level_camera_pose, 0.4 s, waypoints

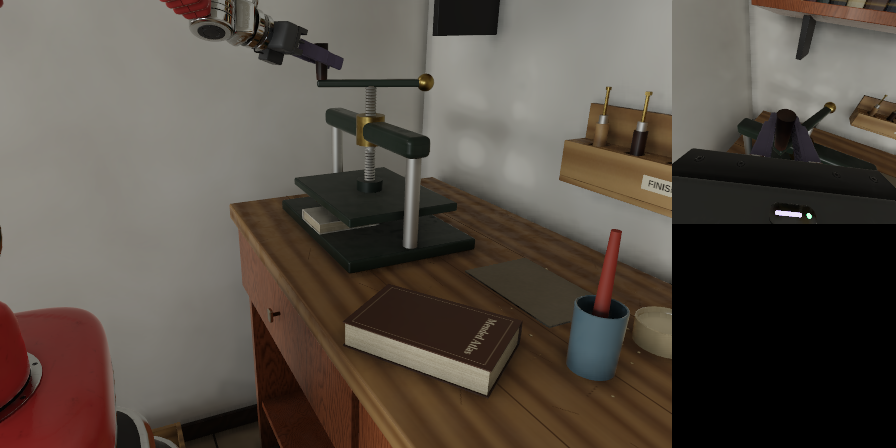R -11 74 1128, 72 34 60, 64 0 -77, 26. Camera 429, 0 35 94, 100 1 0
R497519532572534560564500423026

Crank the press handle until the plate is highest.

R498518520575535556560500420022
